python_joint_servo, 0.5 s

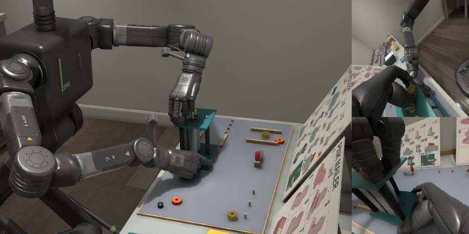R joints 64 49 -87 109 28 -24 105, 490 -48 26, -1 76 -64, 100 1 0, 67, tips 16 -8 124, 16 102 125, 6 45 63, -10 43 56, -22 42 51. L joints 88 20 -74 87 104 -72 -35, 459 -43 169, 0 0 -100, 15 99 0, 19, tips 16 -29 124, 24 -64 126, 6 -63 125, -10 -41 58, -21 -40 52. Torso joints 252. Base. Camera 895 -1253 821, -31 84 -45, 94 32 -6
right.servo_j([1.120, 0.855, -1.521, 1.896, 0.494, -0.413, 1.832])
right.gripper.move(0.067)
right.move_thumb(0.016, -0.008, 0.124)
right.move_index(0.016, 0.102, 0.125)
right.move_middle(0.006, 0.045, 0.063)
right.move_ring(-0.010, 0.043, 0.056)
right.move_little(-0.022, 0.042, 0.051)
left.servo_j([1.534, 0.356, -1.296, 1.520, 1.807, -1.252, -0.606])
left.gripper.move(0.019)
left.move_thumb(0.016, -0.029, 0.124)
left.move_index(0.024, -0.064, 0.126)
left.move_middle(0.006, -0.063, 0.125)
left.move_ring(-0.010, -0.041, 0.058)
left.move_little(-0.021, -0.040, 0.052)
torso.move(0.252)
base.move(0.000, 0.000, 0.000)

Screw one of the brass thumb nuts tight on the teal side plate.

right.servo_j([1.122, 0.854, -1.523, 1.893, 0.499, -0.411, 1.831])
right.gripper.move(0.052)
right.move_thumb(0.016, 0.018, 0.127)
right.move_index(0.016, 0.077, 0.128)
right.move_middle(0.006, 0.044, 0.063)
right.move_little(-0.021, 0.041, 0.051)
left.servo_j([1.581, 0.433, -1.379, 1.842, 1.266, -1.163, 0.484])
left.gripper.move(0.025)
left.move_thumb(0.016, -0.027, 0.124)
left.move_index(0.024, -0.067, 0.126)
left.move_middle(0.006, -0.066, 0.125)
left.move_ring(-0.009, -0.040, 0.059)
left.move_little(-0.021, -0.040, 0.053)
